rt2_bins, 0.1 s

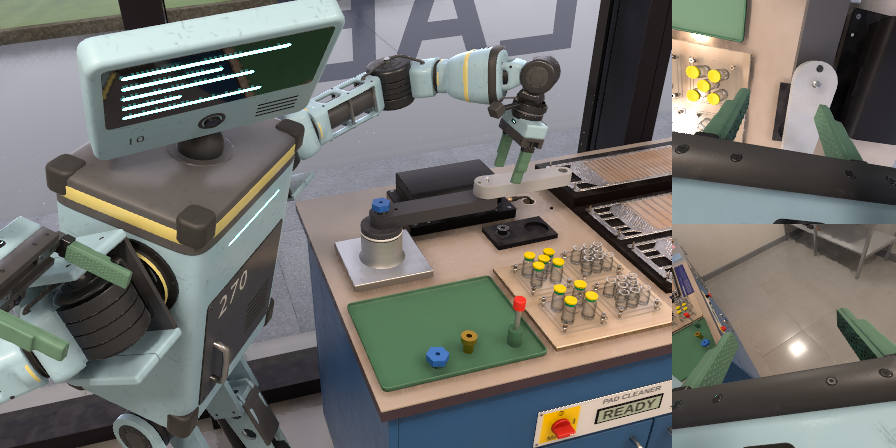R 136 -364 449, 90 10 -42, 13 -99 4, 110. L 448 527 209, -20 -14 -97, -54 84 -1, 72. Base. Camera 579 -755 860, -33 79 -52, 93 35 -5

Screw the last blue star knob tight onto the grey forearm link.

0 128 128 128 128 128 128 0 125 107 125 128 124 124 127 128 128 128
